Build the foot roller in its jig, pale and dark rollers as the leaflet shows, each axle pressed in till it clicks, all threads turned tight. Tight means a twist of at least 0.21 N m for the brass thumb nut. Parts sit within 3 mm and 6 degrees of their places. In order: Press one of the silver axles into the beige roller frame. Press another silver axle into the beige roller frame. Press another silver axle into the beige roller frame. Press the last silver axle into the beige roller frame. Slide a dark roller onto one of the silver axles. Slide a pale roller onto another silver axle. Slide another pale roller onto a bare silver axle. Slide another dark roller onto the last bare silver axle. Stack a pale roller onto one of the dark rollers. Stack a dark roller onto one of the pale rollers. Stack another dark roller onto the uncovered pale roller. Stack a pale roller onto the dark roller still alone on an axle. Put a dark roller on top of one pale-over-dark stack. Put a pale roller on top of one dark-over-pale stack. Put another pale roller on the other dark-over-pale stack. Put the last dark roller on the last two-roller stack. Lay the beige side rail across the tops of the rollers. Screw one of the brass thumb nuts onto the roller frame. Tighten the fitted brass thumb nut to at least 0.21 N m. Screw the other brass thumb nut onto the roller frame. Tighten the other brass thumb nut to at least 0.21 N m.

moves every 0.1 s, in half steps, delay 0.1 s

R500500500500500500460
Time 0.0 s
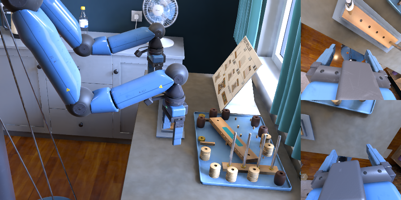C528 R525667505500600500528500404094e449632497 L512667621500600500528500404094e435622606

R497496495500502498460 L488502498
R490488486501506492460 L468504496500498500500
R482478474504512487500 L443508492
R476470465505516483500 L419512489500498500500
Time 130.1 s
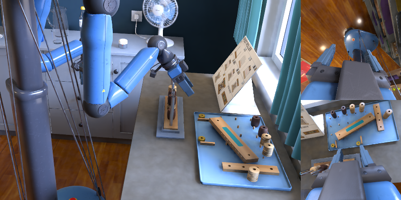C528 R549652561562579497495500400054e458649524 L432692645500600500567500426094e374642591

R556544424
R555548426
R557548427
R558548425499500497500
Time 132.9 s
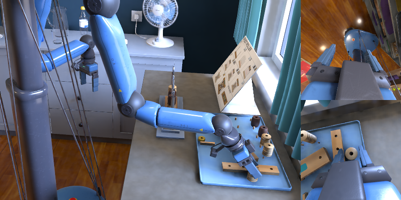C528 R603695494564577494492499400042e489645521 L432692645500600500567500426094e374642591

R499500502500500500463
hold
R500500500
hold
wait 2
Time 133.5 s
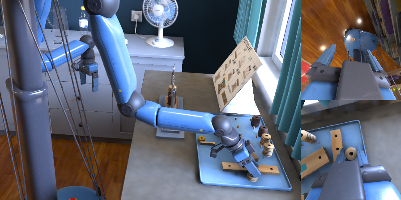C528 R603695494564577494492499400036e489645521 L432692645500600500567500426094e374642591

R500480500
R499458502
R492438509
R485428517
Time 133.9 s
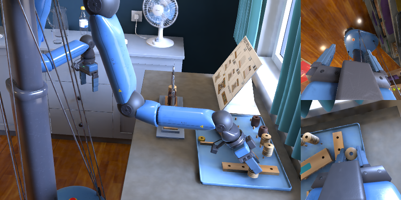C528 R603689494564577494492499400036e489645521 L432692645500600500567500426094e374642591

R479440527
R475460534
R474476536
R474482536
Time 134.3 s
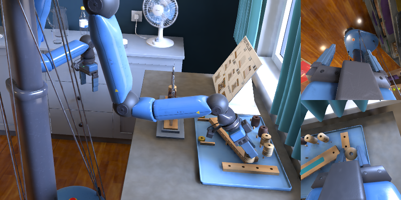C528 R598678501564577494492499400036e485646523 L432692645500600500567500426094e374642591

R463482550
R450476566
R442470575
R440468578
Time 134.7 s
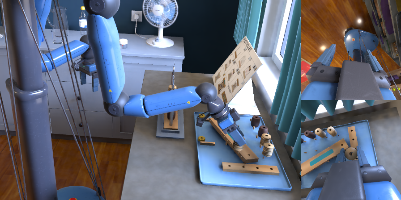C528 R589673513564576494492499400036e476648527 L432692645500600500567500426094e374642591

R440468578
R441470577502498501500
R442470579
R442470579
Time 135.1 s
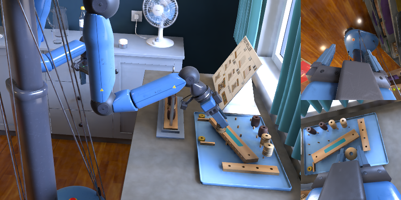C528 R576666531564577494492499400036e464649528 L432692645500600500567500426094e374642591

R442470579
R441470581
R439470580
R439470580
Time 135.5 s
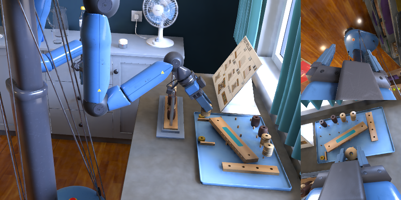C528 R561658551564576494492499400036e457649526 L432692645500600500567500426094e374642591

R442470579
R442470579
R442470579
R444472579
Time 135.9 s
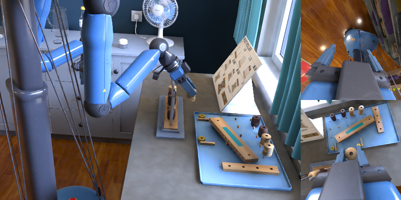C528 R549652566564576494492499400036e459649525 L432692645500600500567500426094e374642591

R454476566
R463482550
R471486541
R475490534
